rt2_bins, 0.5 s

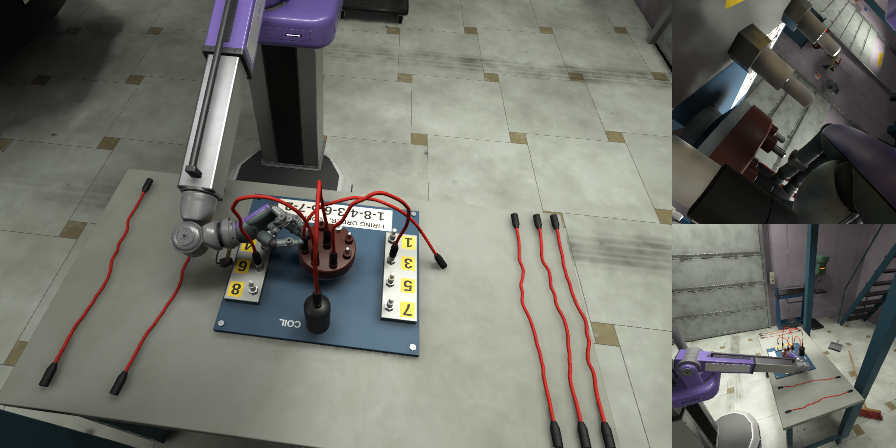R 739 228 118, 35 94 2, -93 35 7, 6, tips 10 38 121, 24 60 122, 6 59 124, -8 28 64, -17 31 56. Base. Camera 1182 342 823, -57 -5 -82, -12 99 2

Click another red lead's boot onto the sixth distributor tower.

0 127 129 127 128 129 117 255 128 128 128 128 128 128 128 128 128 128 128 128 128 128 128 128 128 128
